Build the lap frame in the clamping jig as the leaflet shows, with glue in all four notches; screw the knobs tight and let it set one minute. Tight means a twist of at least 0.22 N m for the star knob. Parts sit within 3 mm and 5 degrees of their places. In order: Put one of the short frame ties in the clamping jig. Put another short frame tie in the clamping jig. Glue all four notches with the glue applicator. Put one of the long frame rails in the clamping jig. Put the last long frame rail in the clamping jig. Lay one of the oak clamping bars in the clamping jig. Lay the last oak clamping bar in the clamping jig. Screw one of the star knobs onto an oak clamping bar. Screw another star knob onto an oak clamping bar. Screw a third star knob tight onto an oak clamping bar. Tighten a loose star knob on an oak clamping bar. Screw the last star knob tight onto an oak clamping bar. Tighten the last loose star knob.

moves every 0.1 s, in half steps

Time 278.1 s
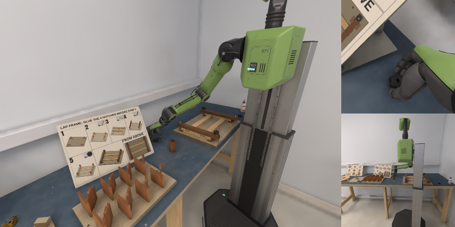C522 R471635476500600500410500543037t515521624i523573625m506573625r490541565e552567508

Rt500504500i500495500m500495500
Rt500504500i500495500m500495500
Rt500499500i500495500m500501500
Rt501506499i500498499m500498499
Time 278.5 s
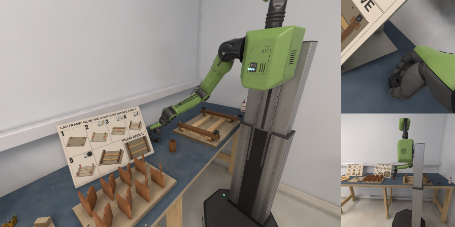C522 R471635476500600500410500543033t515522625i524569626m506571625r490541565e552567508

Rt501513497i500496499m500495498r500500498
Rt501514497i499496499r500500497
Ri499494498m500494498r500500497
Ri499493498m500493498r500500497
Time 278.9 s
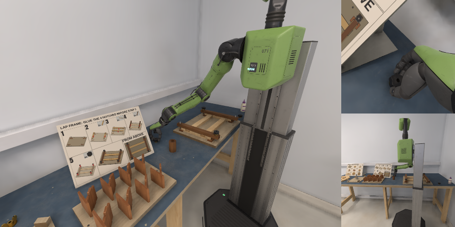C522 R471635476500600500410500543030t515525624i523569625m506570625r490541562e552567508

Rr500500497
hold
Rr500501497
R500496500
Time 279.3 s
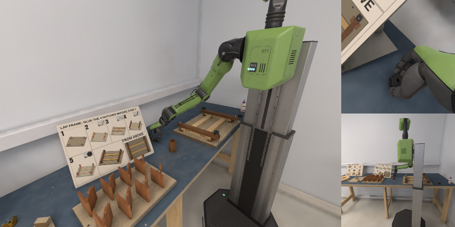C522 R471635476500600500410500543030t515524624i524569625m506570625r490541559e552567508

R500484500e500484500
R500468500i499494499r500501498e500468500
R500460500e500458500
R500466500e500464500
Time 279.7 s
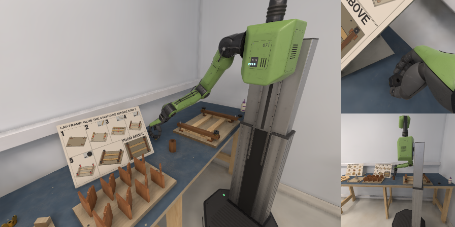C522 R471628476500600500410500543030t515524624i523569625m506570625r490542556e552562509

R500480500e500480500
hold
hold
R506486504500490504500
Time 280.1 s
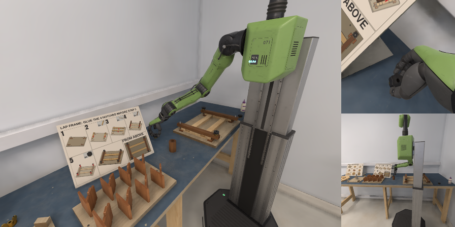C522 R471626476500600500409500542030t515524624i523569625m506570625r490542556e552559509

R512470507502480508500
R519462517503470512500
R525462524505460511500
R529464524506454508500
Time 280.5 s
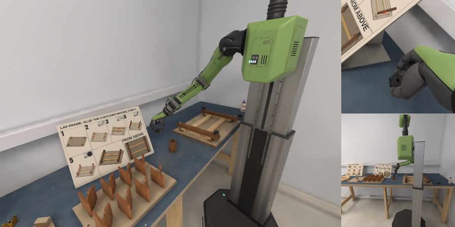C522 R475618481491600503402491519030t515524624i523569625m506570625r490542556e554550521

R530466521507450506500
R527472516507454501500
R523478511508462498500r500501499
R515488504505478497500
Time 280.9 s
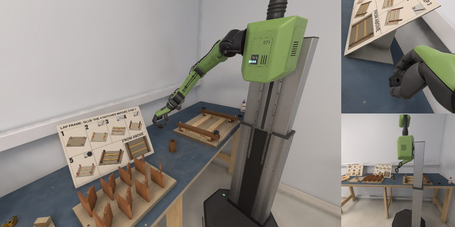C522 R480613484489599505401490488030t515524624i523569625m506570625r490543556e550531534

R507496501
R503498501
hold
R501500502
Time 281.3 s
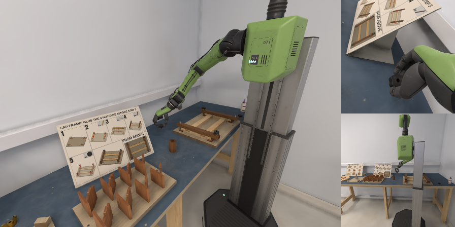C522 R480613484490599505401491487030t515524624i523569625m506570625r490543555e549528535

hold
hold
B500500496
B500500483
B500500465
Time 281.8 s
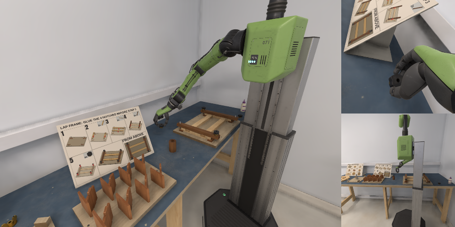C522 R481613488490599506401491490030t515524624i523569625m506570625r490543555e550528536

R502500504 B500500449
B500500438
B500500434
R500498500 B500500436
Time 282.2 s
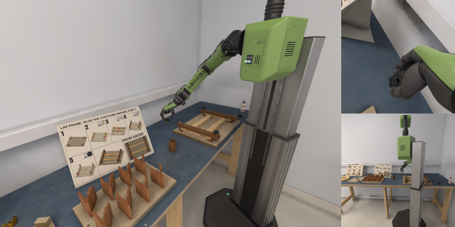C522 R492613512491599507401491508030t515524624i523569625m506570625r490543555e567528546

B500500445
B500500459
B500500478
R499500496
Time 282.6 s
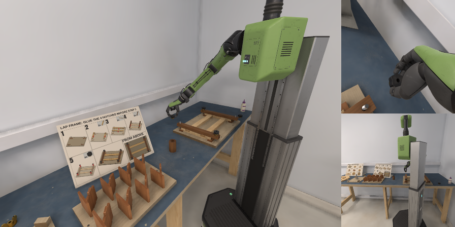C522 R500613525492599508402491518030t515524624i523569625m506570625r490543555e581528552

hold
hold
hold
hold
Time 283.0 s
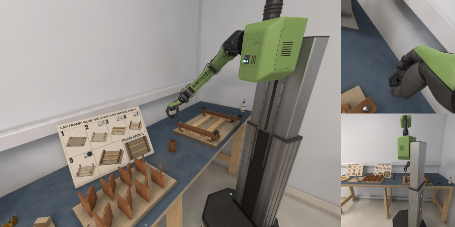C522 R500613524492599508402491517030t515524624i523569625m506570625r490543555e581528552

R505482485500494500500
R508466465501488499500
R513450447501484499500
R522444438502482496500
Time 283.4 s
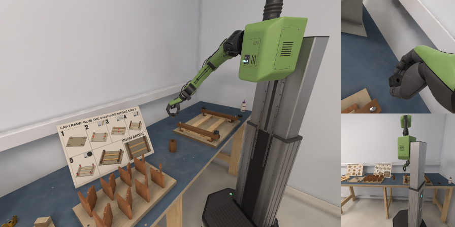C522 R502605516492599508401491508030t515524624i523569625m506570625r490543555e577522554

R537464454503484492500
R550496480502490487500t502514497i499493499
R547528503495498489500t502512498i500494499
R535548517489504491500t502512497
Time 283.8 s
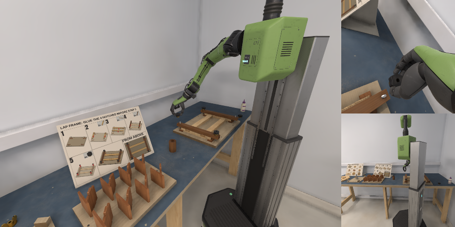C522 R511606512499600506400498503030t515524624i524569626m506570625r490543555e573514556

R526548519487508495500
R518536513489506497500
R510520505
hold
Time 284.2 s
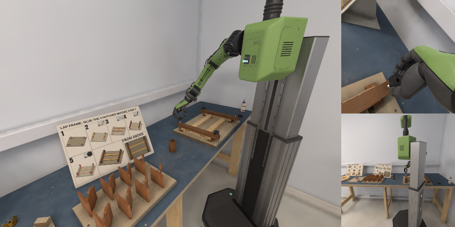C522 R514612514501600500400501507030t516524624i524569626m506570625r490543555e580520555

hold
hold
R500504500501496501500
R501510501503492500500
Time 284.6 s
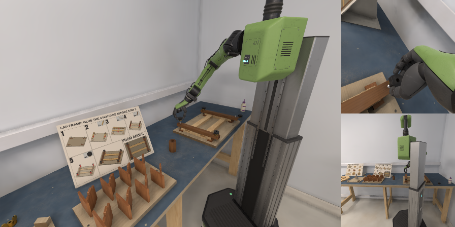C522 R514613514501600501400501506030t516524624i524569626m506570625r490543555e581520555

R501510501503490500500
R500506500501488501500
R499504499500488500500
R500504500500490500500
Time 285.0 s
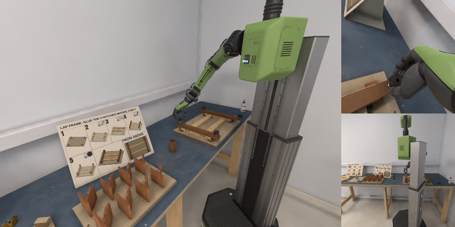C522 R514615515500600502400500496030t516524624i524569626m506570625r490543555e582521555

R500506500500488500500
R501506499499486501500
R501504499
hold
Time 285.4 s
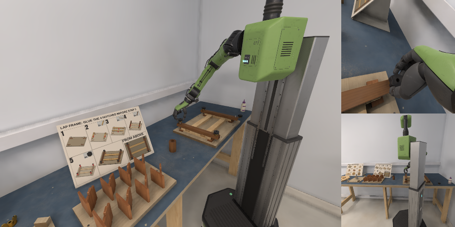C522 R514616514500600501401500489030t516524624i524569626m506570625r490543555e582521555

R500500500
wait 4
R500500500
hold
hold
R500502500
R501506499501504501500
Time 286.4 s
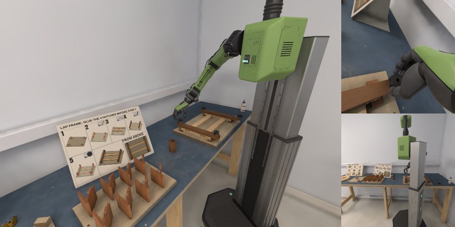C522 R514616515499600501401500490030t516524624i524569626m506570625r490543555e582521555

R501508499501510501500
R501508499500512500500
R500506500500512500500
R500504500500512500500
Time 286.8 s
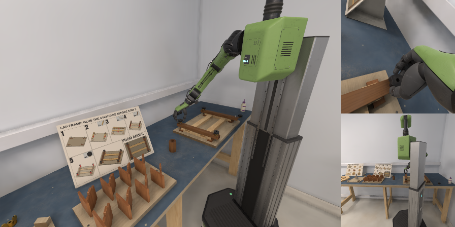C522 R514617515499600501400499496030t516525624i524569626m506570625r490543555e586526553

Rt500512497i498493498
hold
Rt501514497i498492498m500492498
Rt501516497i499491498
Rt501512497i499493498m500493498
Rt500504499i500498499m500498499
R500500503497500500500t500499500i500501500m500501500
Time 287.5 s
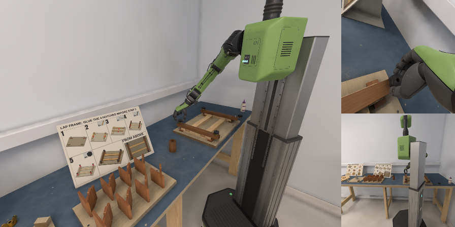C522 R514618515499600501400499500030t515525624i524569625m507570625r490543555e587527552

Rt500498500i500502500m500502500
R500498497t500497500i500503500m500503500
R508498476t499497500m500503500
R515500461500502500500i500502500m500501500r500499501
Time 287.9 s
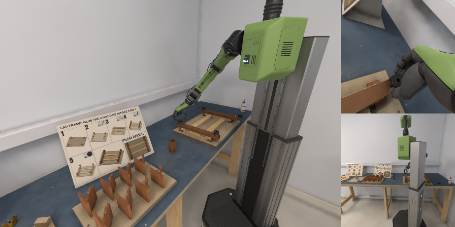C522 R514618514499600500400499500036t515522624i524572625m507573625r490543555e587528552

R517500489500500497500r500499503
R516498529502498493500t500499500
R504500557500500492500
R490504562m498490498
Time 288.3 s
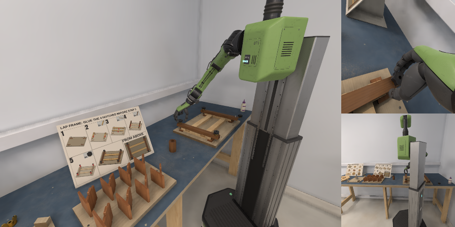C522 R517617515502600500400502500045t515520624i525579626m508581627r490542558e584523554

R480504546500502500500i498495500m498489498
R475500515501500507500i498494500m499497499
R474498478501502510500i499499500m500501500r500499503
R480498453501504510500r500499505
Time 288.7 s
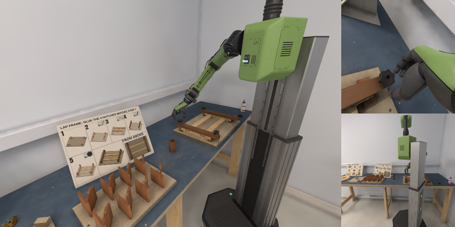C522 R512618519499600500400499501038t515520624i523573626m506572625r490542559e583524554

R496500440501502507500i501501500m500502501r500499505
R509500439500502503500m500501500r500499504
R521500461499500499500t506506500r500499502
R529500490500498494500t502503500
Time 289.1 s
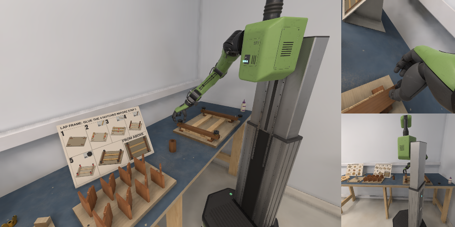C522 R513618509496600501400496502040t515519624i524574626m506574625r490541565e591535548

R528500523500496492500t500501500r500500501
R520500547499498490500
R505502561500500492500
R491504561m499492499
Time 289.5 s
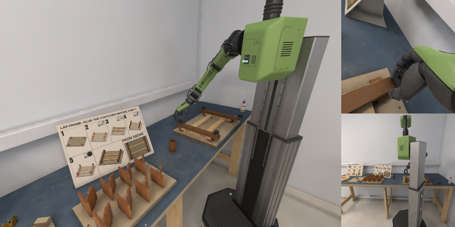C522 R516617515502600500400502500044t515520624i525579626m507579626r490541566e584523554

R482502542500502500500i498495499m500493499
R474500513500500506500i498494499m500498500
R474498478500502511500i499499500m500501500
R480500453501504510500m500501500
